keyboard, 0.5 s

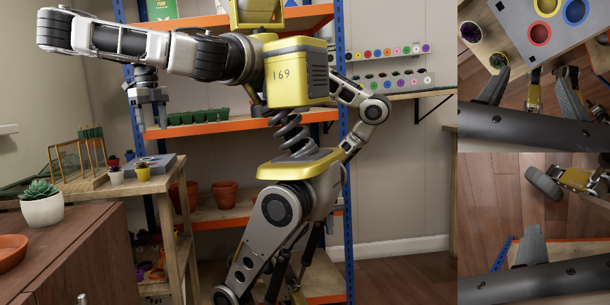R 318 505 1062, 0 99 -14, -98 -3 -21, 0. L -238 57 941, 0 100 0, 67 0 74, 66. Base. Camera 1033, -2 17 99, 99 10 0

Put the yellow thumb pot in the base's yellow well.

L> a26 f63 s68 e1 x5
